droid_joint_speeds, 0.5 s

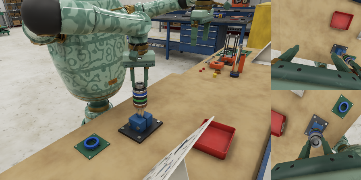R joints 111 26 -104 117 -109 93 -72, 385 -75 213, 0 -1 -100, -75 -66 0, 36. L joints 112 41 -89 96 147 -125 99, 486 211 332, 0 0 -100, 0 -100 0, 110. Torso joints 351. Base. Camera 787 -565 510, -58 67 -46, 77 64 -4

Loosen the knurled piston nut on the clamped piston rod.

[0.13, -0.04, -0.13, 0.01, 0.13, -0.15, -1.79, 1.00, 0.00, 0.00, 0.00, 0.00, 0.00, 0.00, 0.00, 0.00, 0.000, 0.000, 0.000, 0.000]
